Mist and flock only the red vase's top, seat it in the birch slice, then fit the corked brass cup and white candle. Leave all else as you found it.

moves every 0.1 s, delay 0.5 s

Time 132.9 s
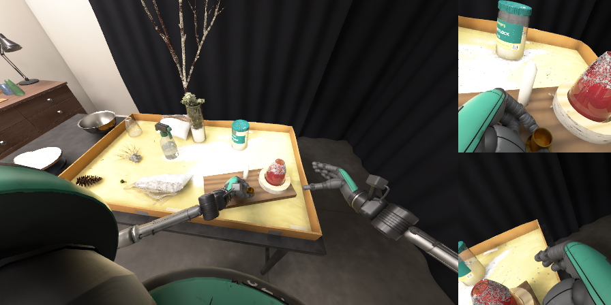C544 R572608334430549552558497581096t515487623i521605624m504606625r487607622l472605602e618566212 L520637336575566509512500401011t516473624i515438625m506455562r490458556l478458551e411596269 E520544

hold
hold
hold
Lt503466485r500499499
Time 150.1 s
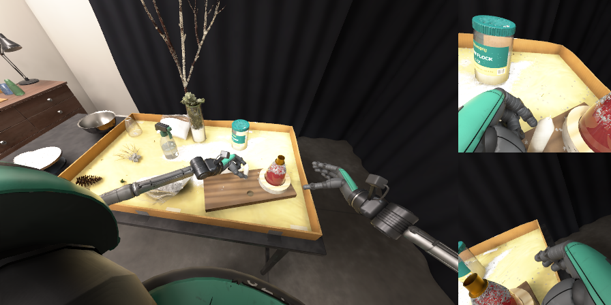C544 R572608334430549552558497581096t515487623i521605624m504606625r487607622l472605602e618566212 L517629357575566490486500401026t515481624i515425625m506456574r490460566l479461559e408584290 E520544

Lt500496500i500504500
Lt500496500i500504500
Lt500496500i500504500
Lt500496500i500504500
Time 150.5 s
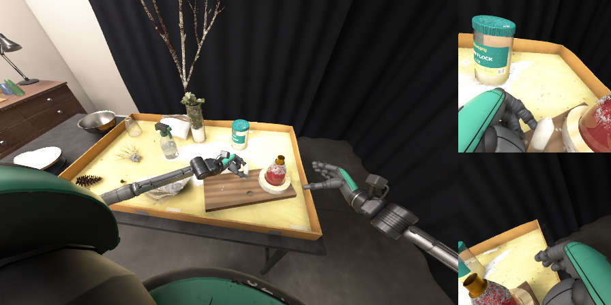C544 R572608334430549552558497581096t515487623i521605624m504606625r487607622l472605602e618566212 L517629357575566490486500401019t515477624i515430625m506456574r490460566l479461559e408584290 E520544

Lt500496500i500504500
Lt500496500i500504500
Lt500498499i500503499
Lt501490497i502510497m500500498r500500498l500500498
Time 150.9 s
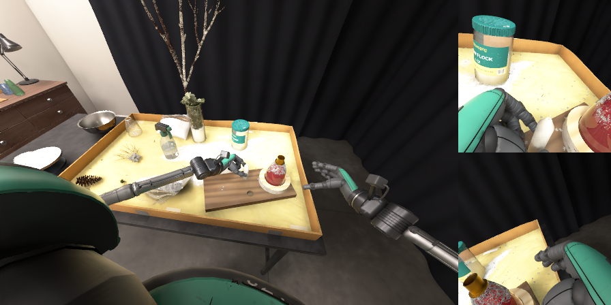C544 R572608334430549552558497581096t515487623i521605624m504606625r487607622l472605602e618566212 L517629357575566490486500401012t515472624i515435625m506456574r490460566l479461559e408584290 E520544

Lt502483494i503516494m500500497r500500497
Lt502481494i503518494m500500497r500500497l501500497
Li503518493m500500497r500500497
Lm500500497r500500497l501499498
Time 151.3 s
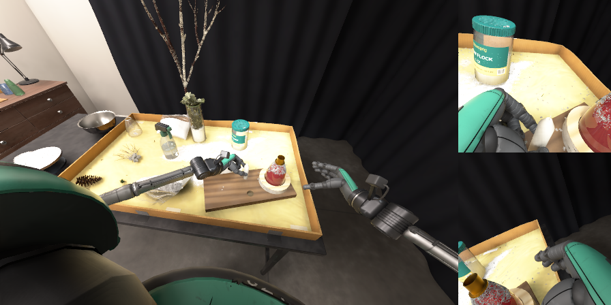C544 R572608334430549552558497581096t515487623i521605624m504606625r487607622l472605602e618566212 L517629357575566490486500401008t515470625i515437626m506456574r490460566l479461559e408584290 E520544

Lm500500497r500500497l500500498
Lm500500497r500500497l500500498
hold
Lt502481494m500500497r500499497l500499498
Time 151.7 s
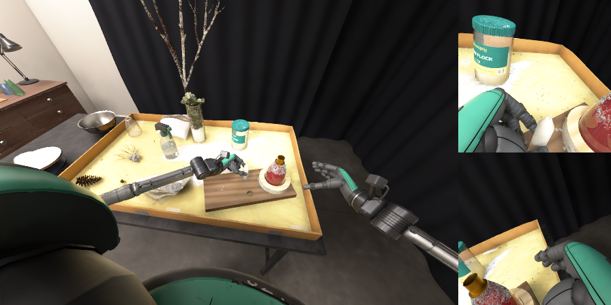C544 R572608334430549552558497581096t515487623i521605624m504606625r487607622l472605602e618566212 L517629357575566490486500401006t515468624i516438625m506456571r490460563l479461557e408584290 E520544

hold
Lm500500497l500499498
hold
L500498500m500499498r499499499l500499499
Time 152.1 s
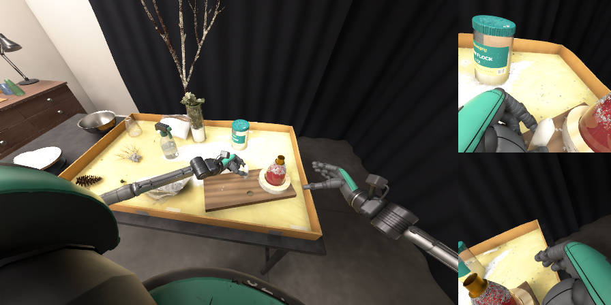C544 R572608334430549552558497581096t515487623i521605624m504606625r487607622l472605602e618566212 L517629357575566490486500401006t515469624i517439625m507456567r490460559l479460554e408584290 E520544

L500491500
L500483500
L500478500t503482494r500498499
L501477500
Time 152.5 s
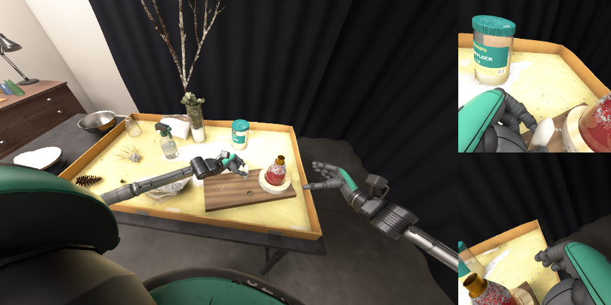C544 R572608334430549552558497581096t515487623i521605624m504606625r487607622l472605602e618566212 L517629357575566490486500401006t515468624i517439625m507456564r490459557l478459552e408584290 E520544

L506474499
L513469498
L520461497500501500500e508496513
L524455497e512496516
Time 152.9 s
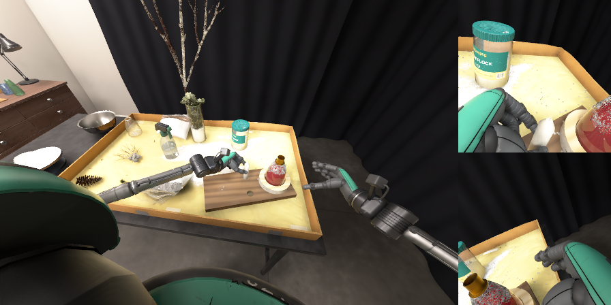C544 R572608334430549552558497581096t515487623i521605624m504606625r487607622l472605602e618566212 L517625357575566490486500401007t515468624i517439625m507455563r490458556l478458551e408583290 E520544

L525452497e516497517
L525452497e519498517
L523455497
L521460497
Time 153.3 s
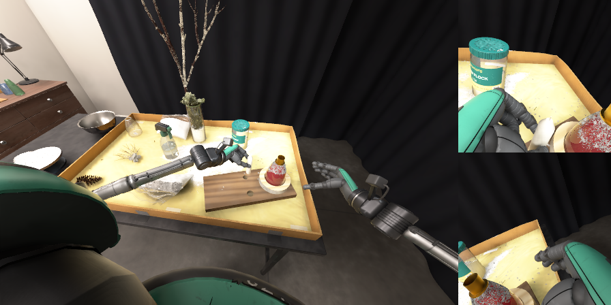C544 R572608334430549552558497581096t515487623i521605624m504606625r487607622l472605602e618566212 L520614356575566490486500401007t515469624i517439625m507455563r490457556l478458551e407581292 E520544

L515470498
L510480498
L505491499
hold
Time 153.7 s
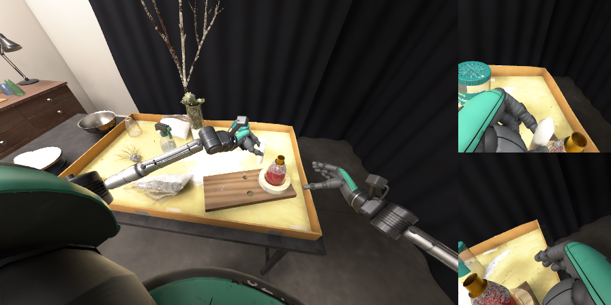C544 R572608334430549552558497581096t515487623i521605624m504606625r487607622l472605602e618566212 L530595355574566489485500401007t515469624i517439625m507455563r490457556l478458551e413580298 E520544

hold
hold
hold
Lt504481494i502517494
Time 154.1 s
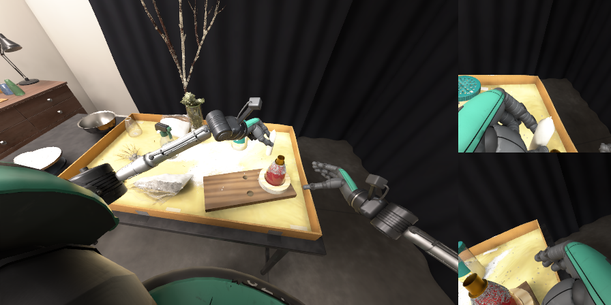C544 R572608334430549552558497581096t515487623i521605624m504606625r487607622l472605602e618566212 L536585354574566489485500401007t515469624i517439625m507455563r490457556l478458551e420579304 E520544

hold
hold
hold
hold
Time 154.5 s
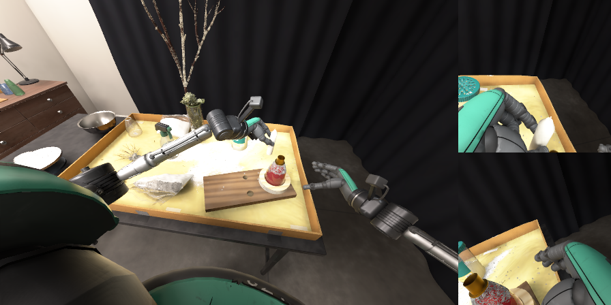C544 R572608334430549552558497581096t515487623i521605624m504606625r487607622l472605602e618566212 L536584354574566489485500401007t515469624i517439625m507455563r490457556l478458551e420579304 E520544

hold
hold
hold
Lt501482494i502518493
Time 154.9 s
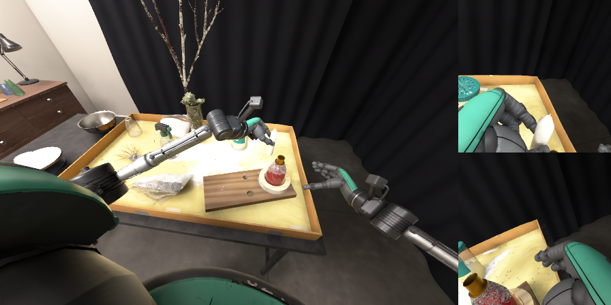C544 R572608334430549552558497581096t515487623i521605624m504606625r487607622l472605602e618566212 L536584354575566489485500401007t517468624i516438625m507455563r490457556l478458551e420579304 E520544

hold
hold
hold
hold
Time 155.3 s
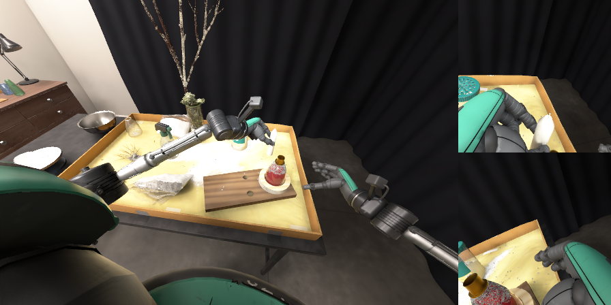C544 R572608334430549552558497581096t515487623i521605624m504606625r487607622l472605602e618566212 L536584354575566489485500401007t517468624i516438625m507455563r490457556l478458551e420579304 E520544

hold
hold
hold
hold
